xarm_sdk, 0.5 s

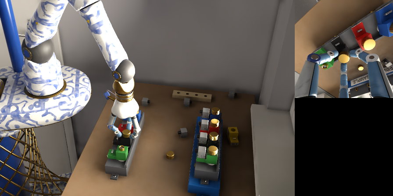R 352 -239 920, 1 1 -100, 99 16 1, 35, tips 0 -25 146, 22 13 146, -22 12 146. Base. Camera 301 -1218 1758, 10 81 -58, 99 -13 0
arm.set_servo_cartesian([351.8, -238.7, 920.0, 179.4, -0.4, 99.5])
arm.set_gripper_position(208)
arm.move_thumb(0.0, -25.4, 146.4)
arm.move_index(21.9, 13.0, 146.4)
arm.move_middle(-22.2, 12.5, 146.3)
base.move(0.0, 0.0, 0.0)

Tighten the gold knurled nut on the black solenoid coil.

arm.set_servo_cartesian([351.0, -238.5, 919.9, 179.7, 0.1, 161.6])
arm.set_gripper_position(209)
arm.move_thumb(0.0, -25.1, 146.4)
arm.move_index(22.2, 12.3, 146.3)
arm.move_middle(-22.3, 12.5, 146.2)
base.move(-0.1, 0.1, 0.0)
